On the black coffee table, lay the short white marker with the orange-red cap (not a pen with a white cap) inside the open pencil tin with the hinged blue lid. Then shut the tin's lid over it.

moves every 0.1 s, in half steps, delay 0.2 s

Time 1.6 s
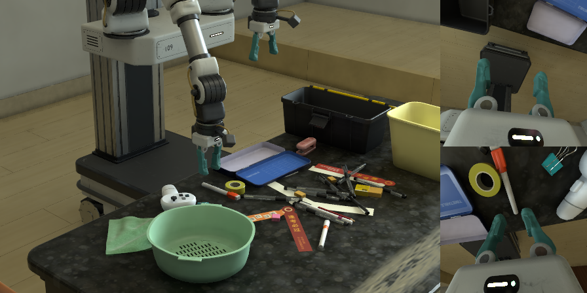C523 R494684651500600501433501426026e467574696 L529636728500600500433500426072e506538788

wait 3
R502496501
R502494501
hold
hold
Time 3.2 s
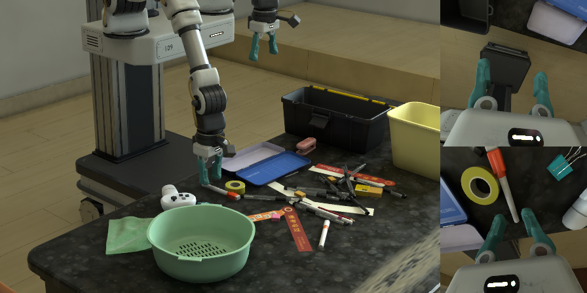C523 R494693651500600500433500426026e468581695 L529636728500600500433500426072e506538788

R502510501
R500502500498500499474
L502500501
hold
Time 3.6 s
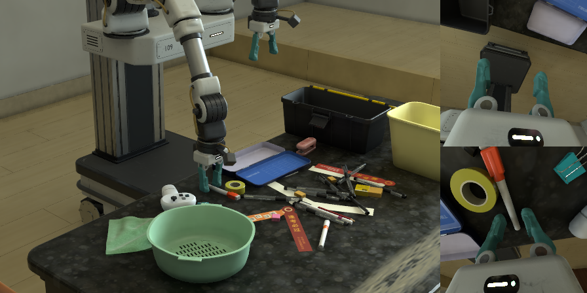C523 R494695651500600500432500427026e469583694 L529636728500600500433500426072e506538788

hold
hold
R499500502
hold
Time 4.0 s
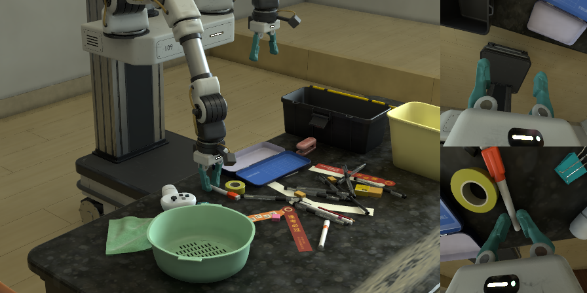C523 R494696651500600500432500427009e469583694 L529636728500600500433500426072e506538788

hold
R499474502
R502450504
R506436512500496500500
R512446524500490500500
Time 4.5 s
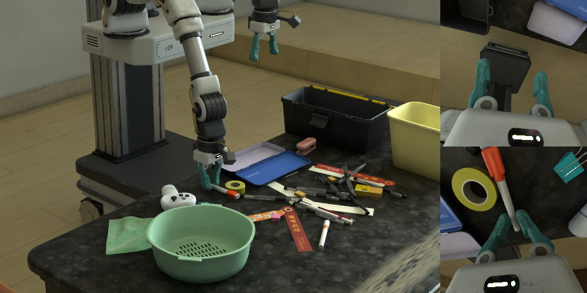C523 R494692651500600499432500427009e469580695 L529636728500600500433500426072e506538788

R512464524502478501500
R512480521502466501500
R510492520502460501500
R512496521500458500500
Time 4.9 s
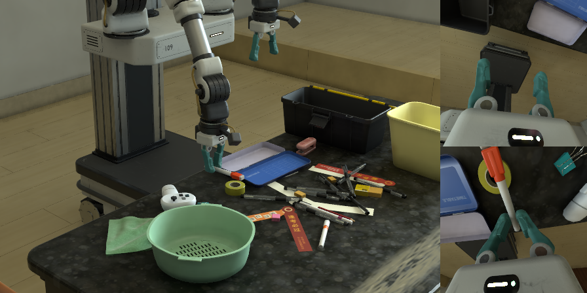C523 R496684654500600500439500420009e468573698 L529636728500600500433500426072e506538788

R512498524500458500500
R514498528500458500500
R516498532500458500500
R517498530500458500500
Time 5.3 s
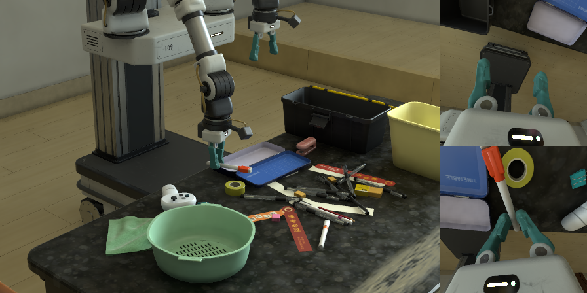C523 R498684658500600500464500407009e468572698 L529636728500600500433500426072e506538788

R516500532500458500500
R516500532501458498500
R516500532501458498500
R516500529500458500500
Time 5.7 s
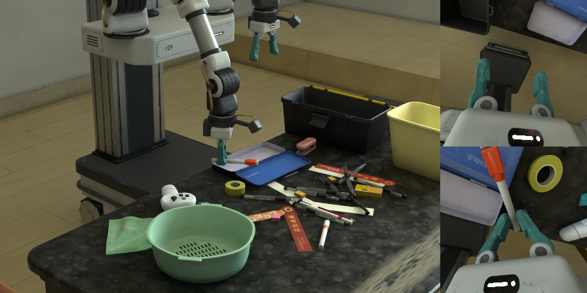C523 R502684664500600500492500400009e469570699 L529636728500600500433500426072e506538788

R517500530500460500500
R517500530500458500500
R514500531500458500500
R514500531500458500500
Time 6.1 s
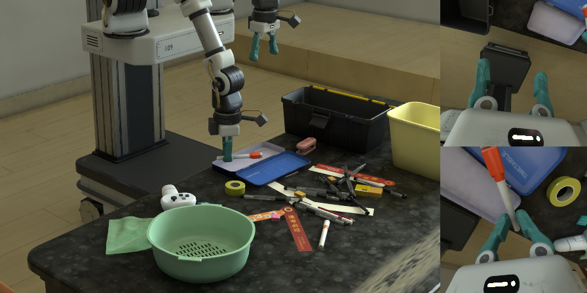C523 R505685670500600500520500402009e469569700 L529636728500600500433500426072e506538788

R517500530500458500500
R517500530500458500500
R516500532500458500500
R514498531498460499500
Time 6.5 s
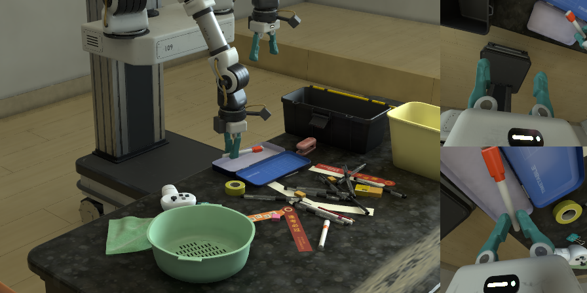C523 R508685676500600500547500412009e470569701 L529636728500600500433500426072e506538788

R514498525500466500500
R508500519500476500500
R504500511500486500500
hold
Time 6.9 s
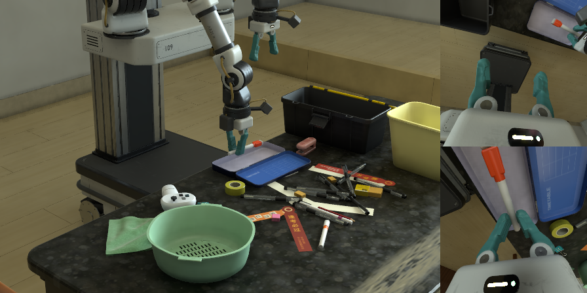C523 R511685681500600500568500426009e472568702 L529636728500600500433500426072e506538788

hold
hold
R500512500
R502526501
R500536503
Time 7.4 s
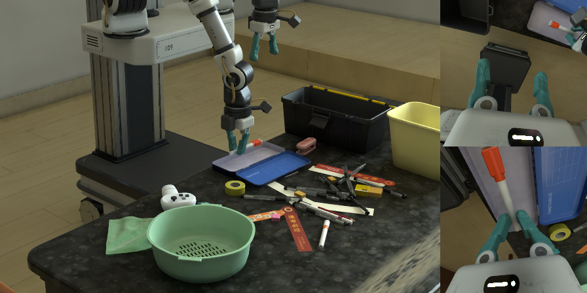C523 R511685682500600500571500429009e472569702 L529636728500600500433500426072e506538788

R500536503
R499528502
R499518502500500500511 L499498502
R499508502
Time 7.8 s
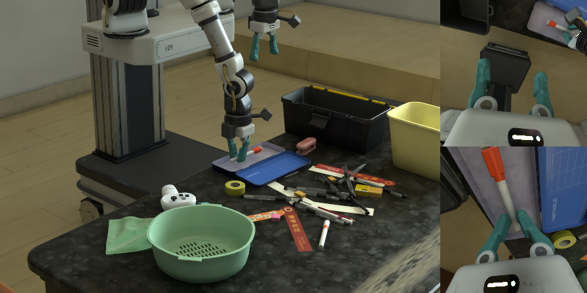C523 R511692682500600500571500429009e474574701 L529636728500600500433500426072e506538788

hold
hold
hold
hold
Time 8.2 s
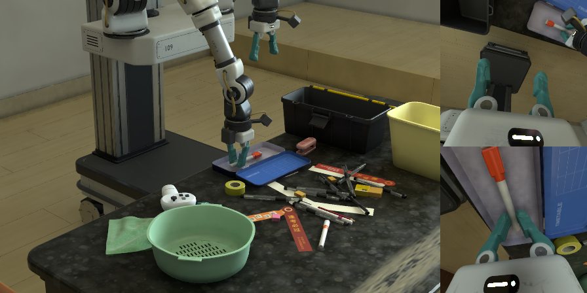C523 R511694682500600500571500429018e475575701 L529636728500600500433500426072e506538788

hold
hold
R500476500
R504456495498500499495
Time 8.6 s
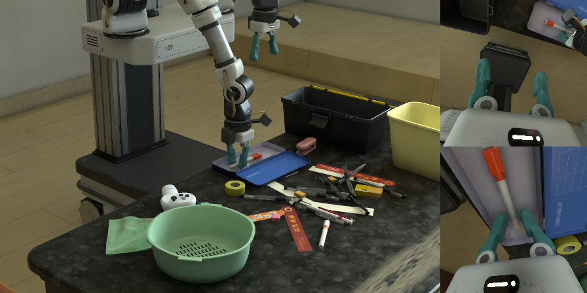C523 R511694682500600500571500429020e475575701 L529636728500600500433500426072e506538788

R522450474499500494500
R541462448500500490500
R558482426501500488500
R565498416500500487500
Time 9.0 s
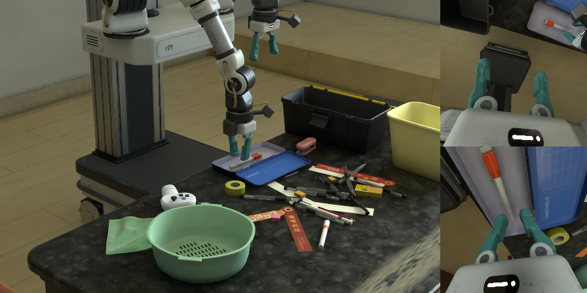C523 R515686677503600500571498429020e472572700 L529636728500600500433500426072e506538788

R563506420498500486500
R558506429498500486500
R544504445498500489500
R530502463499500492500
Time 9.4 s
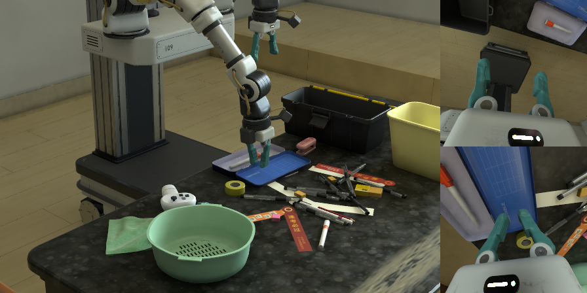C523 R527687662511599501570493429015e472584696 L529636728500600500433500426072e506538788

R516500482
hold
R500498500
hold
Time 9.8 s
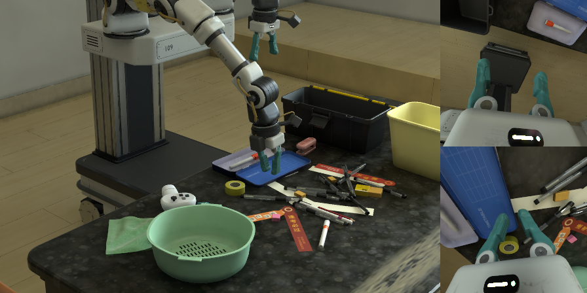C523 R531687657514599501570490429015e472590695 L529636728500600500433500426072e506538788

hold
R499516502
R499534502
R499540502
R500530500
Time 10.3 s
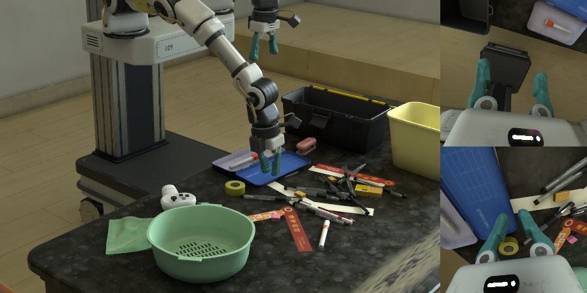C523 R531691657514599500570490429015e473593695 L529636728500600500433500426072e506538788

R499516502
R499504502
hold
R499502502500500500486
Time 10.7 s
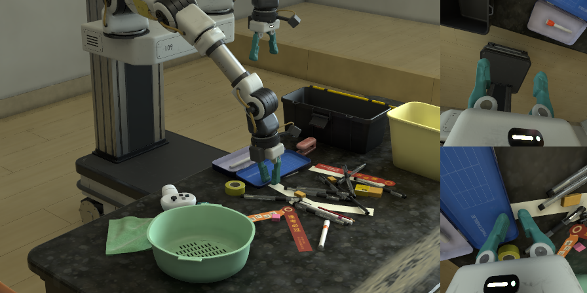C523 R531694657514599500570490429015e473596695 L529636728500600500433500426072e506538788

hold
hold
hold
hold
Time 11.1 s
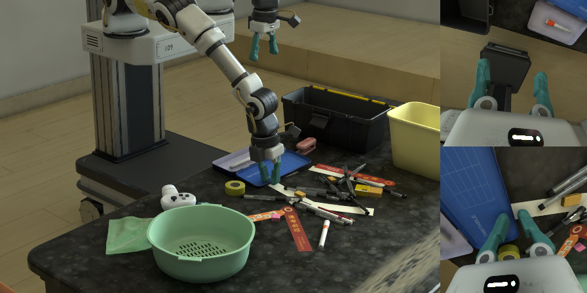C523 R531694657514599500570490429007e473596695 L529636728500600500433500426072e506538788

hold
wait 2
R500478500488500489500
R500458500477500478500
R498444503470500470500
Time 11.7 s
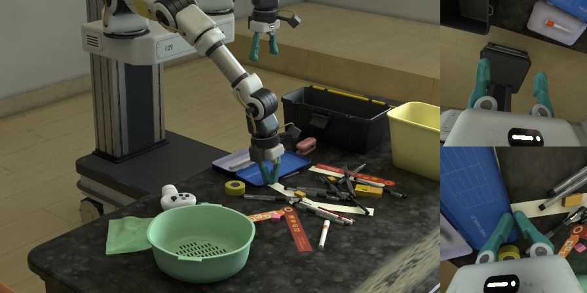C523 R531695657515599500570490429001e473594695 L529636728500600500433500426072e506538788

R494448508470500470500
R493456510472500471500
R492462511472500471500
R490466513472500471500
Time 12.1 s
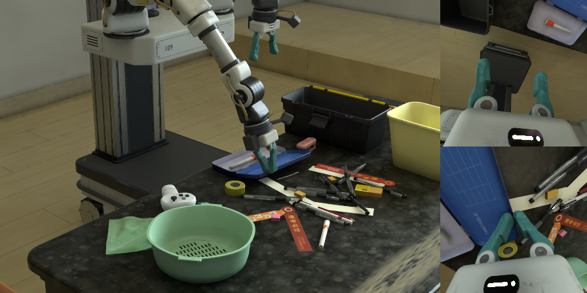C523 R531685657533592481565463434001e470577697 L529636728500600500433500426072e506538788

R489468514472500471500
R486470515470500473500
R485472516469500472500
R485474516467500470500
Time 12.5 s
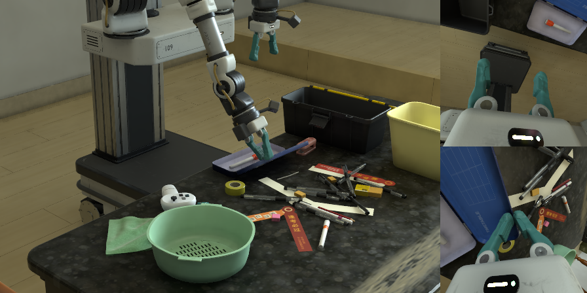C523 R529680659548581467557442442001e474570703 L529636728500600500433500426072e506538788

R482476517470500470500e516508509
R481478518470500470500e510516500
R479482522470500470500e509524494
R476484525469500472500e513536492
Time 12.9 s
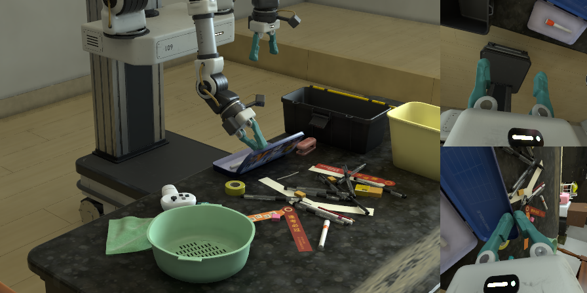C523 R526674663562562453544422456001e479568709 L529636728500600500433500426072e506538788

R474486528469500472500e512542487
R472488531469500472500
R469494534468500469500
R467498538468500469500
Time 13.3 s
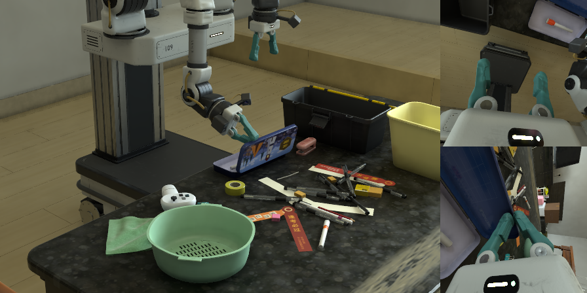C523 R521671667572539443527408472001e481573708 L529636728500600500433500426072e506538788

R468502536470500470526
R479504524480500480500
R490504510
hold
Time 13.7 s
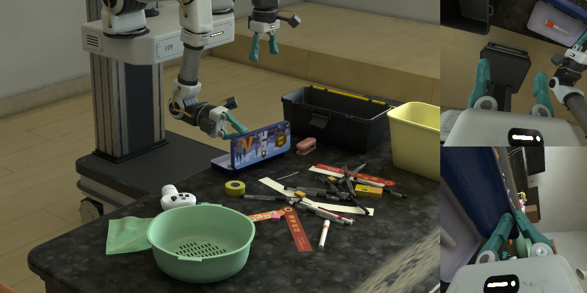C523 R514670674577509437507400493001e484588705 L529636728500600500433500426072e506538788

hold
hold
hold
hold
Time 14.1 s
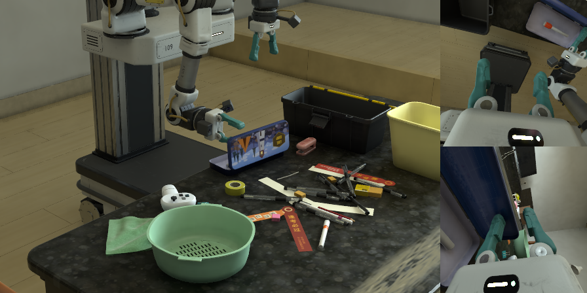C523 R513670675578507437505400495032e484589705 L529636728500600500433500426072e506538788

hold
hold
R502500501
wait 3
R504498495512500511500
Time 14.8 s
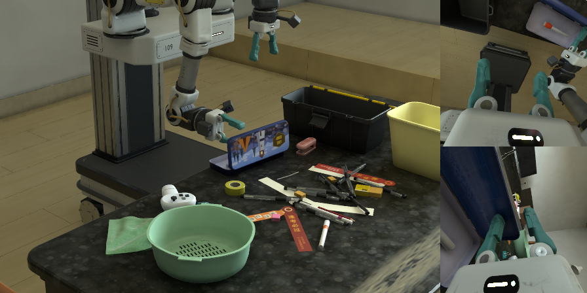C523 R514671675578507437505400495032e484589705 L529636728500600500433500426072e506538788

R509500492523500522500
R510502493530500530500
R507506498532500531500
R500508503532500531500
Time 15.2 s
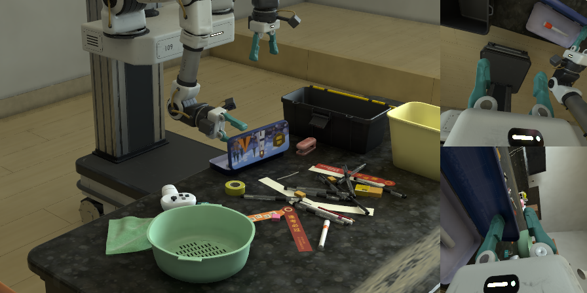C523 R515671673576523439516403483032e483581706 L529636728500600500433500426072e506538788

R497512508532500531500
R488516516532500531500
R480520523532500531500
R472524527532500531500
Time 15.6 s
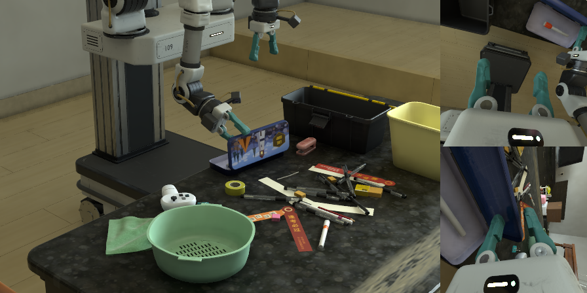C523 R515674674568550447535414464032e481570710 L529636728500600500433500426072e506538788

R470532530532500534500
R472534527532500531500
R474532528532498531500
R474534525532500531500
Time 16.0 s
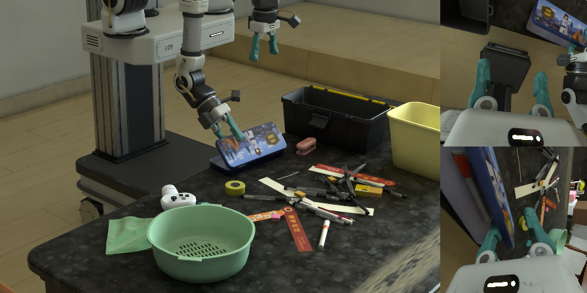C523 R509680680555573459552432448032e478564711 L529636728500600500433500426072e506538788

R478532523532500531500
R480526517527500528500
R482518514522500521500
R487516510513500512500
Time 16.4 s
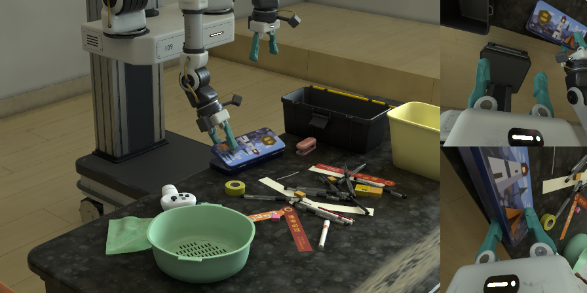C523 R505686684539589476563455437032e476563709 L529636728500600500433500426072e506538788

R492516507
R498514503
R499514502502500501496
hold
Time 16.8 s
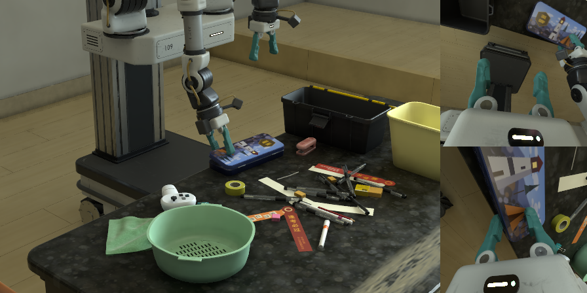C523 R503689685534592481565462434035e475564707 L529636728500600500433500426072e506538788

hold
hold
hold
hold
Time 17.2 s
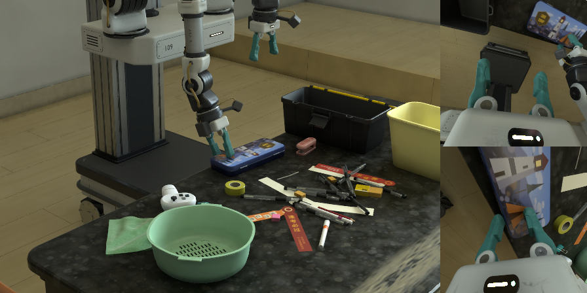C523 R503690685534592481565463434032e475565707 L529636728500600500433500426072e506538788

R496484505500500500528
R493464510
R488438513
R486424515
R485420516
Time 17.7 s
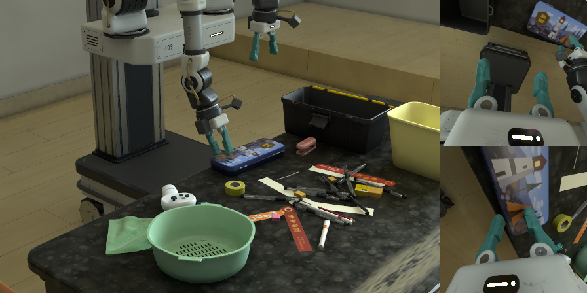C523 R502687686534592481565463434031e474563708 L529636728500600500433500426072e506538788

R486426515
R489442512
R493462510
R496480505
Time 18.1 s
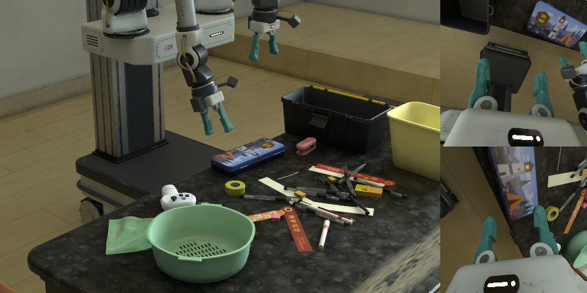C523 R499671689534592481565463434060e463548715 L529636728500600500433500426072e506538788

hold
hold
hold
hold
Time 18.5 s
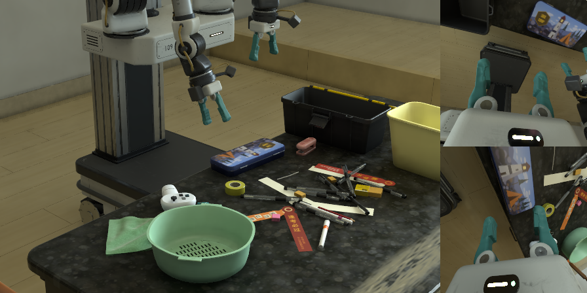C523 R498668690534592481565463434060e461546716 L529636728500600500433500426072e506538788

hold
hold
hold
hold
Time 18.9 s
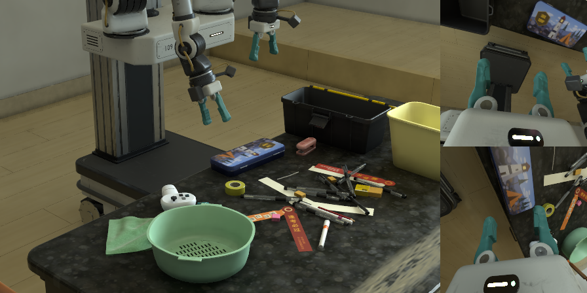C523 R498668689534592481565463434060e461546716 L529636728500600500433500426072e506538788

hold
hold
hold
hold
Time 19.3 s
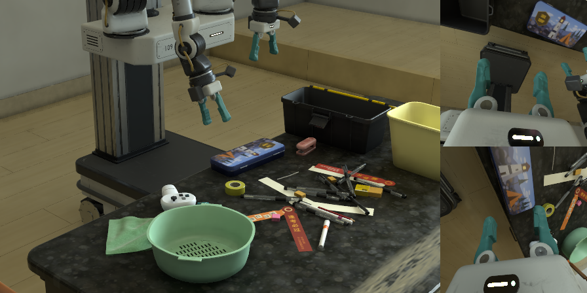C523 R499668689534592481565463434060e461546716 L529636728500600500433500426072e506538788

done
